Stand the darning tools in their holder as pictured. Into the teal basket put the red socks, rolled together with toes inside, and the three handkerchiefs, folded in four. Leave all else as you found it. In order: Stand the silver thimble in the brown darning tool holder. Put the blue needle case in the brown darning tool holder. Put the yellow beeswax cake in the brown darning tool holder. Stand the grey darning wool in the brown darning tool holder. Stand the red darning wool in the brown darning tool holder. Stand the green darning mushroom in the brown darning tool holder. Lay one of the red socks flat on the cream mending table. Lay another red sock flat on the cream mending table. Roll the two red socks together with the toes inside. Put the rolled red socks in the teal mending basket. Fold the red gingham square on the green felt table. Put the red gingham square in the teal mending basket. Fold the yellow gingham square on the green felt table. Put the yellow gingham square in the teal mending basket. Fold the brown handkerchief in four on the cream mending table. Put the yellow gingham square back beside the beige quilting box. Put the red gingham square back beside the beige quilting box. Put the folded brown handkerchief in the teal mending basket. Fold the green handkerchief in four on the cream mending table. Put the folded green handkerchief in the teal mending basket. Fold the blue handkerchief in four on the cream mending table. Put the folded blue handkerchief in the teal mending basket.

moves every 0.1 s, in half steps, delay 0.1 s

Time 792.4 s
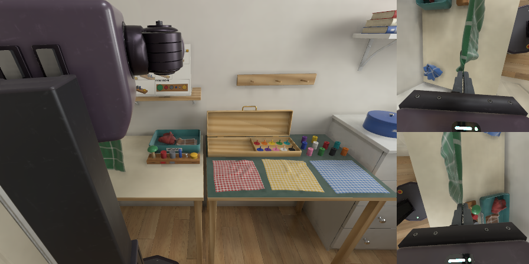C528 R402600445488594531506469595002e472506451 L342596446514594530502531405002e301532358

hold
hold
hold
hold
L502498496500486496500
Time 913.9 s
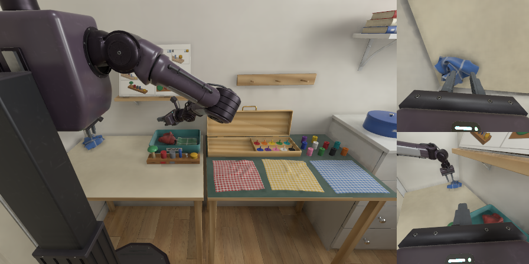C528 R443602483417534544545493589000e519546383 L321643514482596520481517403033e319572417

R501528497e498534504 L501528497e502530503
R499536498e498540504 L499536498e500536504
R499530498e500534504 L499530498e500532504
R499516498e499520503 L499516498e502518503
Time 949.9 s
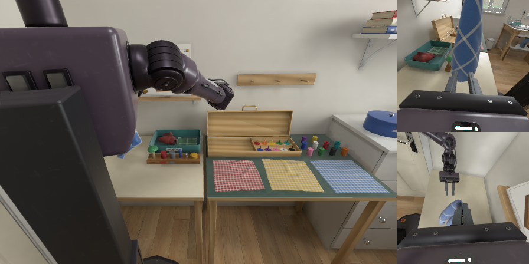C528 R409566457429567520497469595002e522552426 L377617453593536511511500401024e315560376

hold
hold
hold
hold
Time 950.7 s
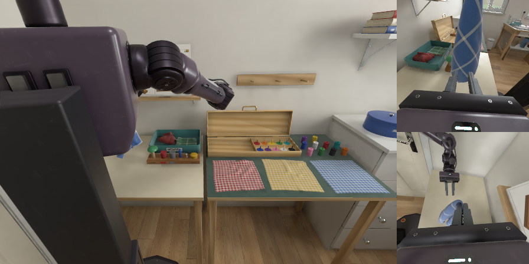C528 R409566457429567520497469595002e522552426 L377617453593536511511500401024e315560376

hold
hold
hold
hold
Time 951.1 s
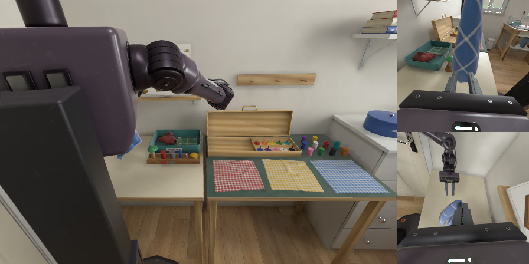C528 R409566457429567520497469595002e522552426 L377617453593536511511500401024e315560376

hold
hold
hold
hold
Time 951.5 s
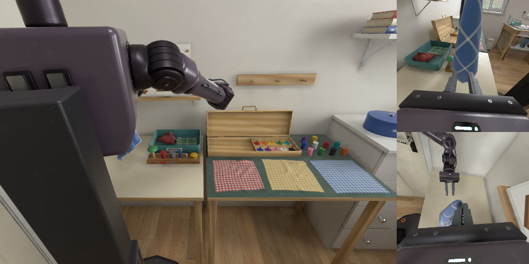C528 R409566457429567520497469595002e522552426 L377617453593536511511500401024e315560376

R501498497506496499500
R501498497514490496500
R502500499516488495500
R500500500516488495500
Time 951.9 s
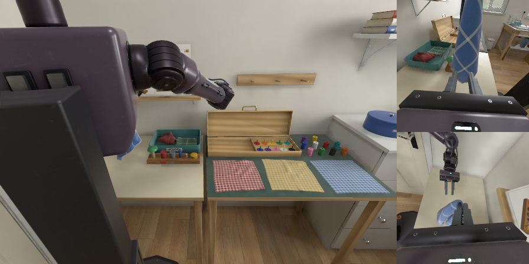C528 R409566457429567521492463593002e522552427 L377617453593536511511500401024e315560376

R500498500516488495500
R500498500518488494500
R502498499518486494500
R501498497518486494500
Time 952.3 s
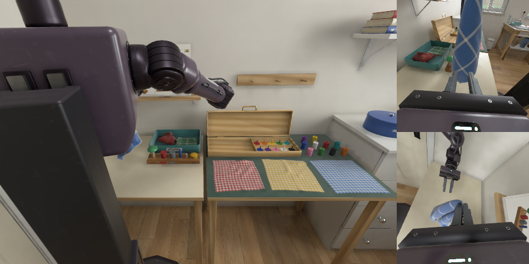C528 R409566458430567523482452586002e522551427 L377617453593536511511500401024e315560376

R499498498518486494500
R500498500519486493500
R500498500519486493500
R500500500519484493500
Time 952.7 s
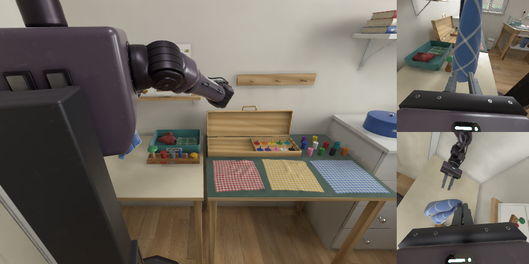C528 R408566458431568525471442576002e522550428 L377617453593536511511500401024e315560376

R501500497521484492500
R502498499521484492500
R500498500521484492500
R500498500521484492500
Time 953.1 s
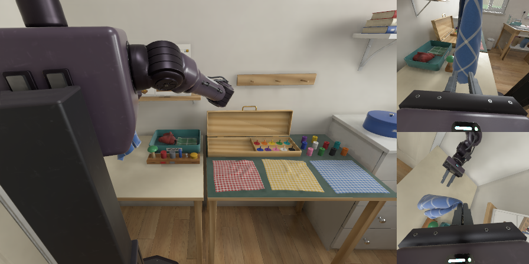C528 R408566458431568527459433562002e522550428 L377617453593536511511500401024e315560376

R499498498521484492500
R500498500521484492500
R500498500521482492500
R500498500521482492500
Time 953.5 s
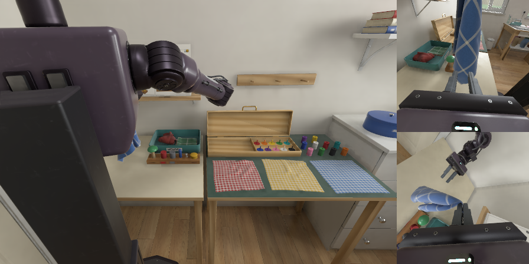C528 R408566459432567529448428545002e522549429 L377617453593536511511500401024e315560376

R500500500521484492500
R500500500523484491500
R499498498522482490500
R499498498522482490500
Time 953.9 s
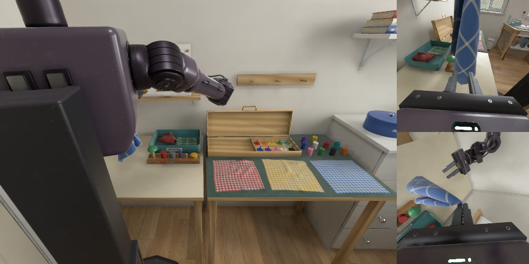C528 R407566459433567531438426525002e522548429 L377617453593536511511500401024e315560376

R500498500522482490500
R500498500522482490500
R500498500522482490500
R500498500522484490500
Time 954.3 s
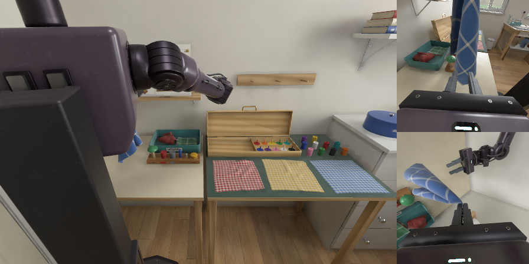C528 R407566460434567533430429504002e521547430 L377617453593536511511500401024e315560376

R500498500522484490500
R500500500522482490500
R499500498520482491500
R502498499520484491500
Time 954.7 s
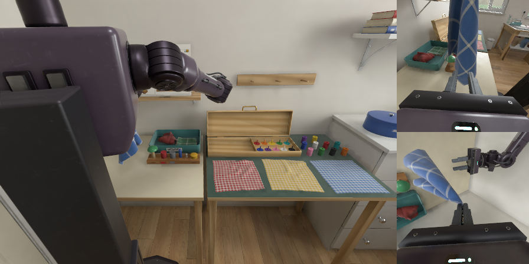C528 R407566460435567535425436483002e521547431 L377617453593536511511500401024e315560376

R502496499521482488500
R500498500521482488500
R500500500519484489500
R500498500520484491500
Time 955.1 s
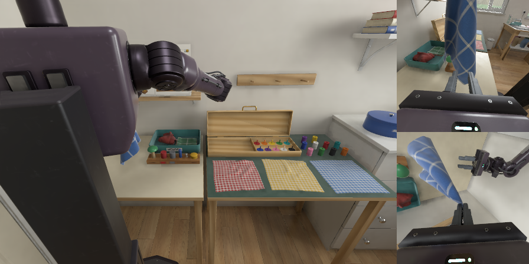C528 R406566460436567537423446464002e520546432 L377617453593536511511500401024e315560376

R499498498520484491500
R499498498519484489500
R500498500519484489500
R500498500519484489500
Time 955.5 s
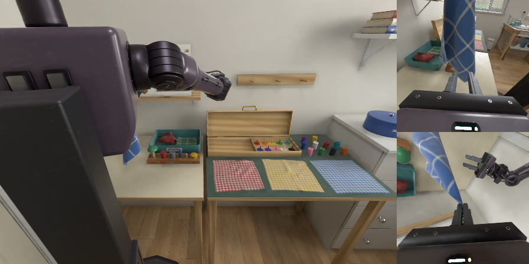C528 R406566461437567539425459448002e520545432 L377617453593536511511500401024e315560376

R500498500519484489500
R501498497518484487500
R501498497516486488500
R500498500517486490500
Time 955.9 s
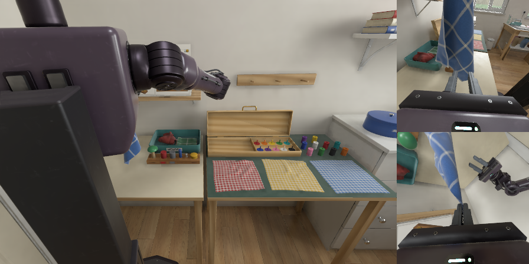C528 R406566461438567540429474434002e519544433 L377617453593536511511500401024e315560376

R500500500517486490500
R500498500516486491500
R499498498514486489500
R502498499514486489500
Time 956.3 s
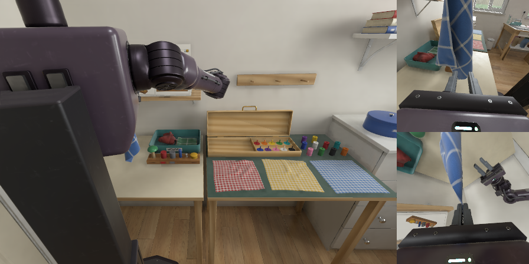C528 R405566462439567542435488425002e519543434 L377617453593536511511500401024e315560376

R502498499516488491500
R502498499514488492500
R499498498513488490500
R499500498511490491500
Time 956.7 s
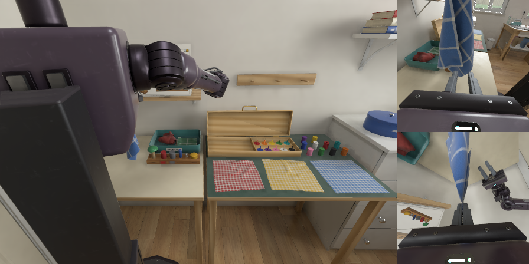C528 R405566462440567543442501418002e518542435 L377617453593536511511500401024e315560376

R502500499509494495500
hold
hold
hold
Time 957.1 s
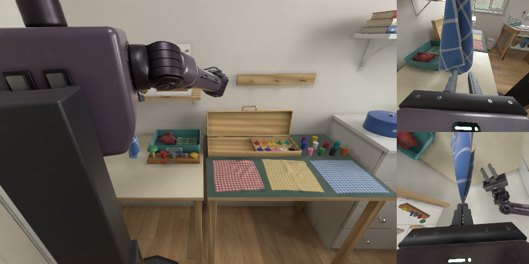C528 R405566462440567544446507416002e518542435 L377617453593536511511500401024e315560376

hold
R501498497
R500496496
hold
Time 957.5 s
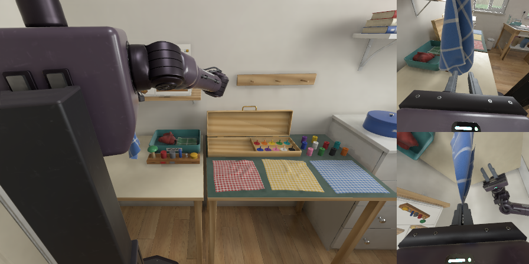C528 R405566462440567544446507416002e518542435 L377617453593536511511500401024e315560376

R501498497
hold
hold
hold
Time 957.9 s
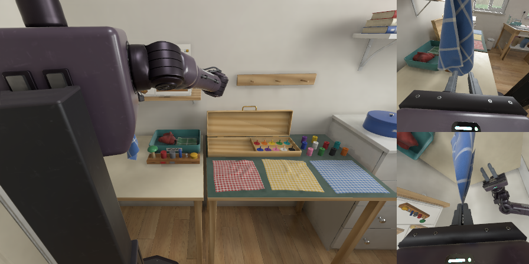C528 R405566462440567544446507416002e517542435 L377617453593536511511500401024e315560376

hold
hold
hold
hold
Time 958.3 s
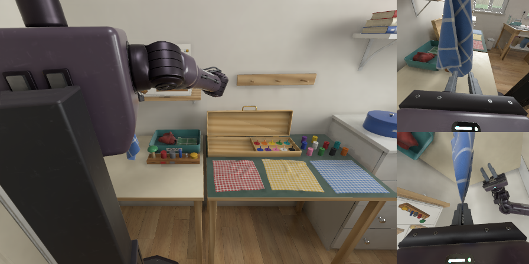C528 R405566462440567544446507416002e517542435 L377617453593536511511500401024e315560376

hold
hold
hold
hold
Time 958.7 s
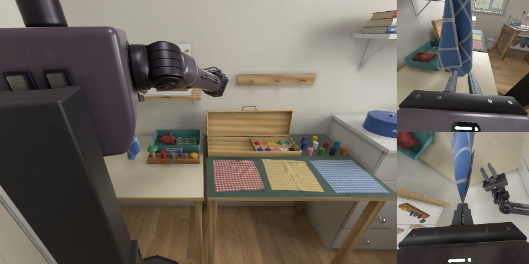C528 R405566462440567544446507416002e517542435 L377617453593536511511500401024e315560376

hold
hold
hold
hold
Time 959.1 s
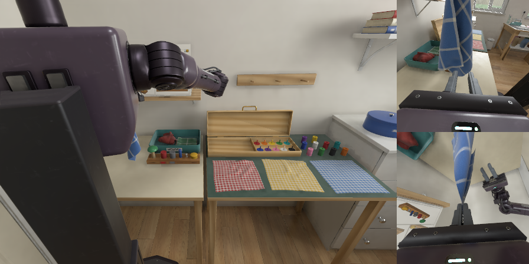C528 R405566462440567544446507416002e517542435 L377617453593536511511500401024e315560376

hold
hold
hold
hold
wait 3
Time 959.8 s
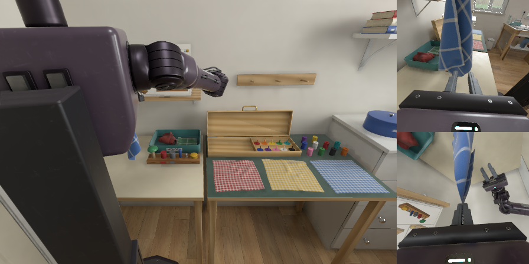C528 R405566462440567544446507416002e517542435 L377617453593536511511500401024e315560376

hold
hold
hold
hold
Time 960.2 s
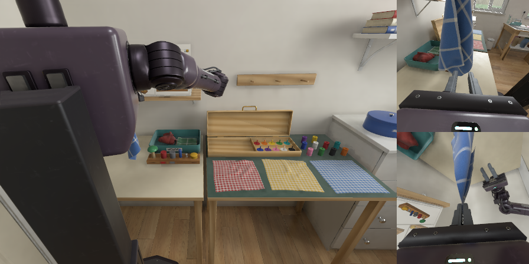C528 R405566462440567544446507416002e517542435 L377617453593536511511500401024e315560376

hold
hold
R502498499500498500500
R502498499505494497500
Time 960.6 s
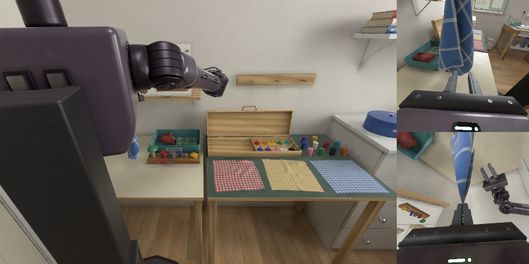C528 R405566462440567544446507416002e517542435 L377617453593536511511500401024e315560376

R500498500512492493500
R499498498516490491500
R499498498516488491500
R499498498516486488500
